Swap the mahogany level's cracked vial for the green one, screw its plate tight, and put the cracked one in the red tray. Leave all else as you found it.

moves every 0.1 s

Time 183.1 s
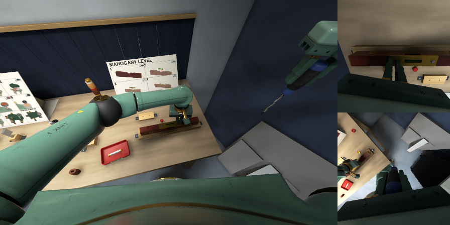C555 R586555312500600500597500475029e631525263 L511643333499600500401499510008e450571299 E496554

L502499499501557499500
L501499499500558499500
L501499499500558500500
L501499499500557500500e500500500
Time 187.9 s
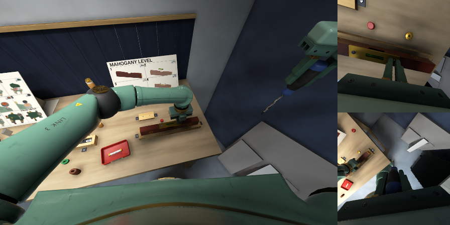C555 R586555312500600500597500475029e631525263 L511643333500600500599500514008e451564302 E496554

L502500501501559500500
L502500501501558499500
L503500501500559499500
L503500500500559499500
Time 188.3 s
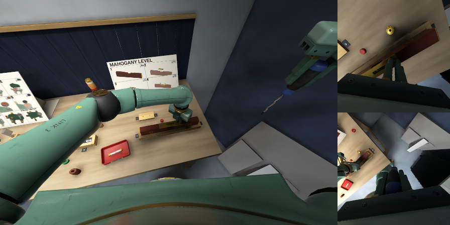C555 R586555312500600500597500475029e631525263 L511643333499600500576500435008e450567301 E496554

L504500500501558499500
L504500500501558499500e500502499
L504500500500559499500e501501499
L504500500500558499500
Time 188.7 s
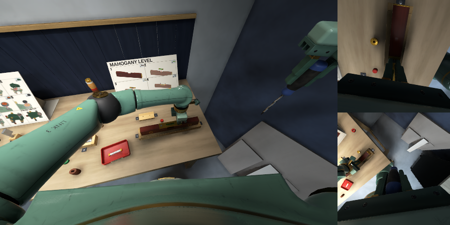C555 R586555312500600500597500475029e632525263 L511643333499600500512500401008e450568301 E496554

L504500499501558499500
L504500499501559499500
L504499498500559499500
L504500498500558499500
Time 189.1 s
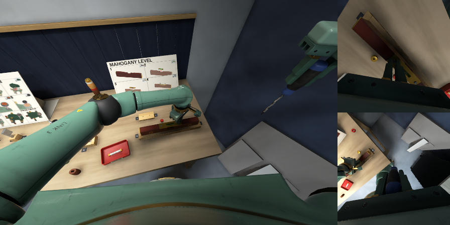C555 R586555312500600500597500475029e631525263 L511643333499600500426499432008e450570300 E496554

L503500499500558499500
L503500499500559499500
L503500498500559499500e500501500
L502500498500558499500
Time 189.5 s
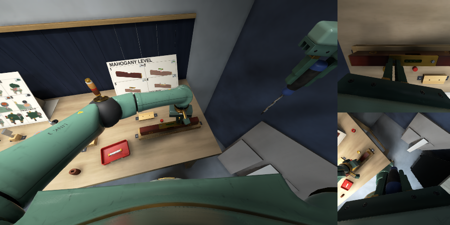C555 R586555312500600500597500475029e631525263 L511643333499600500401499510008e450571299 E496554

L502500498500558499500
L501500499500558499500
L501500499500558500500
L500500499500558500500
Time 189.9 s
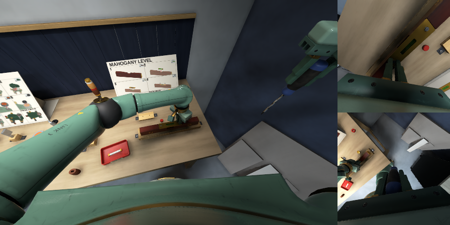C555 R586555312500600500597500475029e631525263 L511643333500600500433500575008e450572299 E496554

L500500499500554500500
L500500499500534500500
L500500500500513500500
hold
